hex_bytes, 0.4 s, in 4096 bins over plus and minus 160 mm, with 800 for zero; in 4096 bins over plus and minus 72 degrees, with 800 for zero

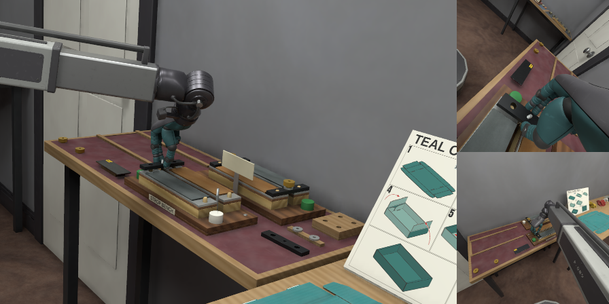R -124 456 1442, 0 100 1, -61 -1 79, 19, tips 15 28 121, 23 62 123, 7 62 122, -8 28 65, -17 31 57. Base. Camera 527, 2 28 96, 100 -9 0

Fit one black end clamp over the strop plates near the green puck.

8057FD832801801800F4A800800800800800800800800800800800800800800800800800800
